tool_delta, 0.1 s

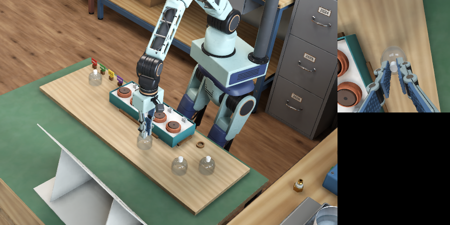R 15 1139 1283, 0 100 0, -70 0 -71, 14. Base. Camera 1230, 5 63 77, 100 -9 0

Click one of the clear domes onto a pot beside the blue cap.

R497493475500500500486 B500500500
